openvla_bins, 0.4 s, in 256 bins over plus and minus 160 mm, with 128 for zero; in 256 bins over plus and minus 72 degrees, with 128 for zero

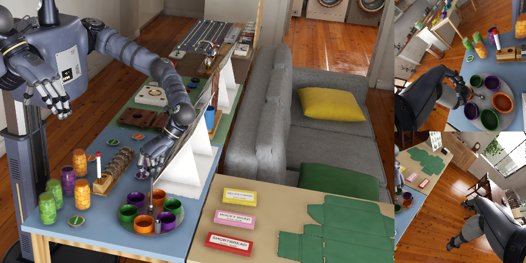R -364 -62 1108, -7 88 47, 93 23 -29, 96, tips 15 -12 123, 21 106 124, 4 106 125, -13 107 122, -28 104 102. L -152 127 1525, -6 88 47, 89 -16 42, 25, tips 15 -25 124, 24 -64 126, 6 -65 125, -10 -42 56, -22 -42 51. Base. Camera 1034, 7 -88 -48

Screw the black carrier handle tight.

128 128 128 128 128 128 255 128 128 128 128 128 128 128 128 128 128 128 128 128 128 128 127 127 128 126 154 142 26 128 128 128 128 128 128 128 128 128 128 128 128 128 128 128 128 128 128
